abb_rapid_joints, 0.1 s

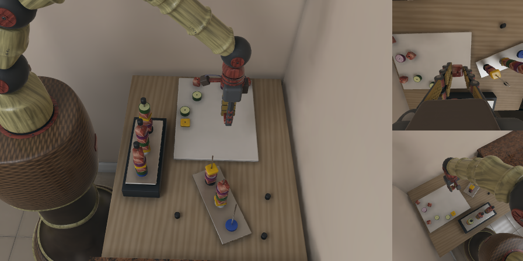R joints 4 25 28 83 0 43 4, 655 -41 178, 1 0 -100, -14 -99 0, 29. Torso joints 352. Base. Camera 439 -770 1138, 9 58 -81, 99 -13 1
MoveAbsJ [4.0,24.8,28.4,82.6,0.4,43.1,3.6], vmax, fine, tool0;
g_MoveTo 29.1;
Set_torso [351.9];
Set_base [0.0,0.0,0.0];

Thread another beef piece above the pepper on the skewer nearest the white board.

MoveAbsJ [8.5,21.2,28.4,85.5,0.5,44.5,-8.9], vmax, fine, tool0;
g_MoveTo 26.6;
Set_base [0.1,0.0,0.0];
